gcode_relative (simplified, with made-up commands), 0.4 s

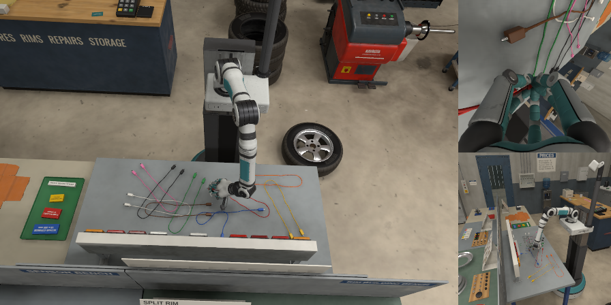R 476 -58 910, -30 -70 -64, -75 -25 62, 5, tips 0 -15 145, 6 -6 141, 4 4 140, -5 8 142, -15 3 144. Base. Camera 1206 4 2393, -55 1 -84, -3 100 4

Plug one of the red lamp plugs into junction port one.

G91 G1 X-0.3 Y-0.7 Z9.1 A0.0 B0.0 C0.0 S0.0
M100 (thumb) 0.0 -5.1 5.0
M100 (index) 6.0 -2.3 7.0
M100 (middle) 3.9 4.6 6.8
M100 (ring) -3.9 4.9 6.0
M100 (little) -6.8 -2.0 6.9
